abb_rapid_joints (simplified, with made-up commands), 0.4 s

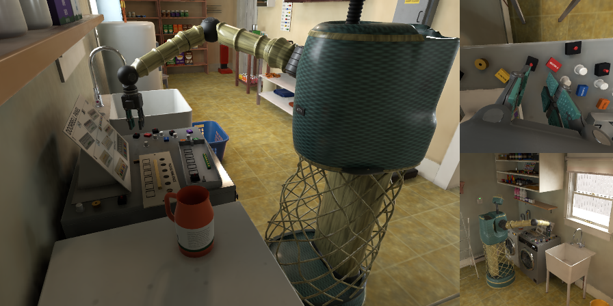R joints 115 55 47 89 105 69 -47, 788 -469 77, -1 -1 -100, -96 29 1, 33. Torso joints 668. Base. Camera 718 813 573, -26 -84 -47, -96 29 1
MoveAbsJ [114.7,55.2,46.9,89.5,104.9,69.0,-46.9], v10, fine, tool0;
g_MoveTo 33.1;
Set_torso [668.2];
Set_base [0.0,0.0,0.0];

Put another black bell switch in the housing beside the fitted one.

MoveAbsJ [112.6,54.9,46.4,86.7,104.8,67.0,-45.9], v100, fine, tool0;
